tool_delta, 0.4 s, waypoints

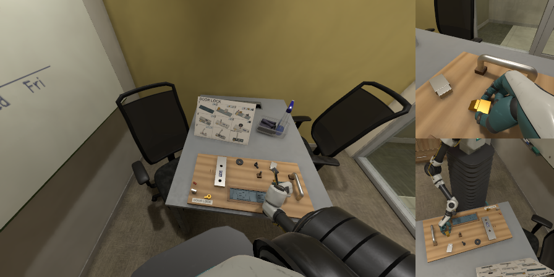R 395 767 389, -2 81 59, 100 0 3, 10, tips 15 29 124, 15 65 125, 6 44 66, -10 40 59, -21 40 53. Base. Head -23 46. Camera 803, 0 71 70, 100 0 0

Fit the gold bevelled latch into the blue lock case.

R508490481501485494490t502520494i503482493m500501496r500501498l500501499 B500500500
